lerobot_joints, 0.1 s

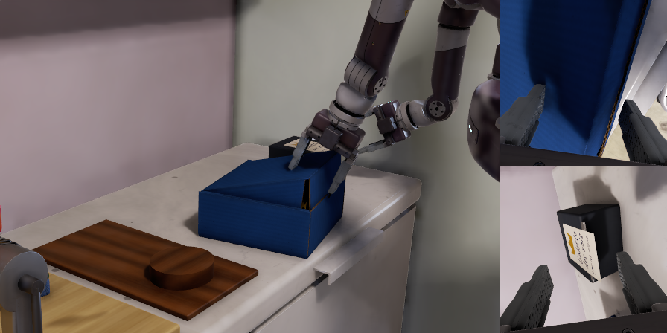R joints 65 52 46 76 -52 -59 -86, 393 -550 127, 85 -23 -47, -45 12 -88, 70. L joints -51 62 0 94 113 -17 19, 423 -166 137, 38 -5 -92, -92 11 -39, 81. Torso joints 947. Base. Camera 188 1093 555, 27 -91 -30, -96 -29 4
{"right_j1.pos": 65.3, "right_j2.pos": 52.4, "right_j3.pos": 46.1, "right_j4.pos": 76.2, "right_j5.pos": -52.2, "right_j6.pos": -58.9, "right_j7.pos": -85.6, "right_grip.pos": 75, "left_j1.pos": -51.1, "left_j2.pos": 62.2, "left_j3.pos": 0.0, "left_j4.pos": 94.0, "left_j5.pos": 112.7, "left_j6.pos": -16.7, "left_j7.pos": 18.5, "left_grip.pos": 86, "t1.pos": 947.3, "forward.pos": 0.0, "left.pos": 0.0, "turn_left.pos": 0.0}

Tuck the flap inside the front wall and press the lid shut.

{"right_j1.pos": 65.4, "right_j2.pos": 52.4, "right_j3.pos": 46.1, "right_j4.pos": 76.3, "right_j5.pos": -52.1, "right_j6.pos": -59.0, "right_j7.pos": -85.5, "right_grip.pos": 75, "left_j1.pos": -51.2, "left_j2.pos": 63.2, "left_j3.pos": -0.2, "left_j4.pos": 94.0, "left_j5.pos": 115.0, "left_j6.pos": -15.8, "left_j7.pos": 16.8, "left_grip.pos": 86, "t1.pos": 947.3, "forward.pos": -0.1, "left.pos": 0.0, "turn_left.pos": 0.0}
